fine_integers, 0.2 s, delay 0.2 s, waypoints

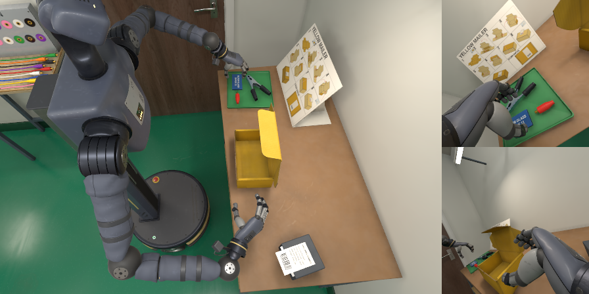R 446 -285 1020, 0 96 -27, 91 11 39, 70, tips 15 4 124, 21 90 125, 4 89 125, -13 90 121, -27 92 108. L 491 371 984, 1 2 -100, -100 9 -1, 62, tips 15 -9 124, 21 -85 125, 4 -85 125, -12 -86 122, -28 -88 109. Base. Camera 360 -575 1901, 2 51 -86, 99 -10 -4
44586,-28541,102021,-11334,-17525,-13250,6998,1536,433,12444,2091,8955,12515,376,8907,12509,-1261,8974,12146,-2736,9163,10836,49129,37065,98414,-21092,23008,84,6160,1500,-851,12414,2136,-8509,12534,361,-8512,12494,-1216,-8615,12175,-2771,-8791,10881,0,0,0

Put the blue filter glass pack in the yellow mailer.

44578,-28418,102085,-11368,-17547,-13269,7017,1517,488,12445,2098,8874,12584,382,8844,12513,-1264,8959,12146,-2775,9312,10771,51333,43809,93490,-20678,23127,56,6184,1506,-831,12413,2133,-8529,12534,364,-8531,12497,-1213,-8633,12175,-2772,-8786,10874,3,1,-11
